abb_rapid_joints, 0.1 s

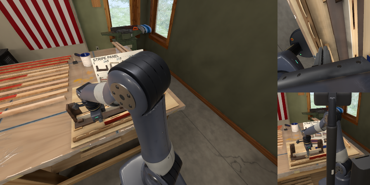R joints -30 23 96 0 61 -61, 401 199 89, 0 0 -100, 100 1 0, 3. Torso joints 499. Base. Camera 15 122 628, 66 -28 -70, -39 -92 0
MoveAbsJ [-30.2,23.0,95.9,0.1,61.1,-60.6], vmax, fine, tool0;
g_MoveTo 2.6;
Set_torso [498.8];
Set_base [0.0,0.0,0.0];

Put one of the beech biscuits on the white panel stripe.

MoveAbsJ [-30.4,27.5,86.0,0.1,66.5,-60.3], vmax, fine, tool0;
g_MoveTo 0.2;
